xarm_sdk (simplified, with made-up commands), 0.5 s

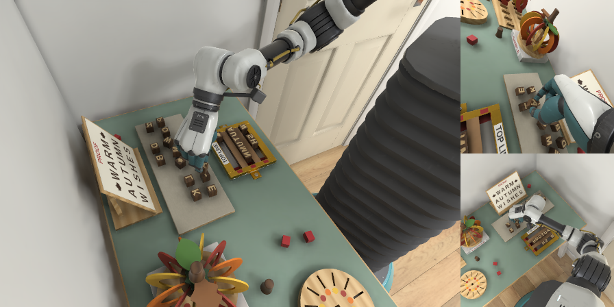R 440 -373 74, 0 -1 -100, 91 42 -1, 6, tips 15 32 124, 15 61 125, 6 44 64, -10 41 57, -21 40 52. Base. Camera 707 -90 597, -50 -38 -78, -68 73 8
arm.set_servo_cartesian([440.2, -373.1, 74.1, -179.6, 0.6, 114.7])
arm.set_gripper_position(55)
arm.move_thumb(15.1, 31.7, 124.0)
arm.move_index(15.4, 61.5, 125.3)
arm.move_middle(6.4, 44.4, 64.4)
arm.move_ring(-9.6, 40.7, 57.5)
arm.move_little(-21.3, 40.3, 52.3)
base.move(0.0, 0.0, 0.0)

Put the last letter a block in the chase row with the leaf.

arm.set_servo_cartesian([346.6, -396.2, 70.4, -180.2, 0.0, 152.8])
arm.set_gripper_position(0)
arm.move_thumb(16.1, 43.7, 120.3)
arm.move_index(17.1, 50.0, 121.8)
arm.move_middle(6.4, 45.4, 62.7)
arm.move_ring(-10.5, 42.3, 55.8)
arm.move_little(-21.6, 42.1, 50.7)
base.move(0.1, 0.1, 0.0)
